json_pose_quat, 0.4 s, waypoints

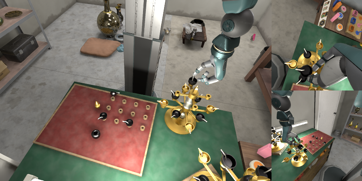R 344 357 272, -19 -56 -81, 27 76 -59, 5, tips 15 32 125, 16 61 126, 7 44 74. Base. Camera 844 251 700, -61 -19 -77, -33 94 3
{"arm": {"position": [0.344, 0.357, 0.272], "rotation": [0.048, -0.159, -0.938, 0.305], "gripper": 0.005, "thumb": [0.015, 0.032, 0.125], "index": [0.016, 0.061, 0.126], "middle": [0.007, 0.044, 0.074]}, "base": [0.000, 0.000, 0.000]}

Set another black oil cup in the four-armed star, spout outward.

{"arm": {"position": [0.365, 0.263, 0.285], "rotation": [0.025, -0.260, -0.938, 0.228], "gripper": 0.006, "index": [0.015, 0.061, 0.126], "middle": [0.006, 0.044, 0.074]}}
